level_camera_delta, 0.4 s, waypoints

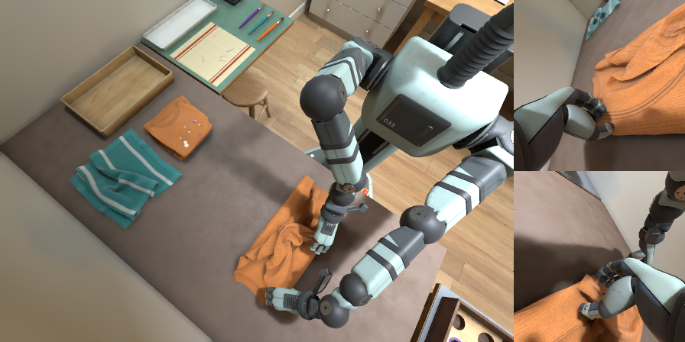R 257 807 91, -1 100 -3, -28 -3 -96, 51, tips 12 7 104, 18 71 106, 4 71 105, -11 71 102. L 122 821 -64, -3 100 1, 99 3 -12, 20, tips 13 -23 104, 18 -56 105, 4 -56 105, -11 -56 102. Base. Camera 1616, 6 93 37, 100 -7 0

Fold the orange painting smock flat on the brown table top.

R499508496501500501501t500500500i500500500m500500500r500500500 L501505501500500500493t501492498i499503499m500502499r500505500 B500500500
